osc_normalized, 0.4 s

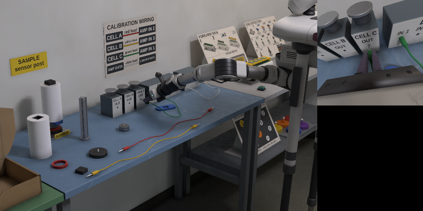R 890 265 908, 82 -1 -57, -1 -100 0, 12. Base. Camera -752 2062 1759, 62 -71 -34, -76 -66 0

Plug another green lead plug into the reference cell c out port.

[0.187, -0.004, 0.003, 0.000, 0.000, 0.000, 1.00, -0.002, 0.000, 0.001]
